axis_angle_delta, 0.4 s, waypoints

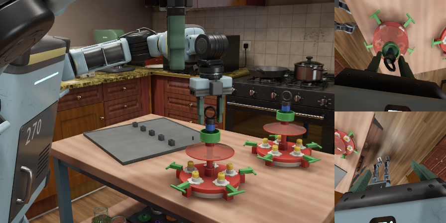R 423 -265 424, 0 0 -100, 0 -100 0, 110. L 538 120 209, 0 -2 -100, 96 28 -1, 46. Base. Camera 399 -795 473, 2 97 -25, 100 -2 -2

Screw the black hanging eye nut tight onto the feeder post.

right position: 0.0 0.0 0.0
left position: 0.0 0.0 0.0; rotation: 0.00 0.01 1.00 47.6
base: 0.0 0.0 0.0
